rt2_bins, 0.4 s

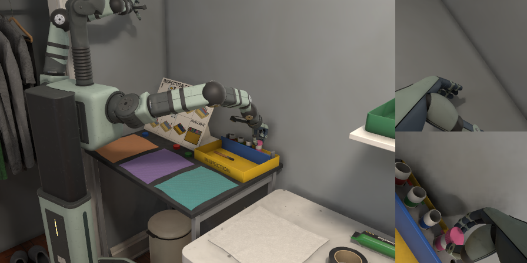R 551 -512 92, 3 -3 -100, 99 -16 3, 26, tips 13 21 104, 20 59 105, 6 59 104, -8 36 47. L 546 137 630, 79 18 -58, -44 -49 -75, 80, tips 12 7 104, 18 -85 106, 3 -86 105, -11 -86 102. Base. Camera -872 -1075 757, 79 49 -38, 53 -85 0

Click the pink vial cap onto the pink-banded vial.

0 127 128 124 128 128 128 221 128 128 128 128 128 128 128 128 128 128 128 128 128 128 128 128 128 128 3 128 128 128 128 128 128 128 128 128 128 128 128 128 128 128
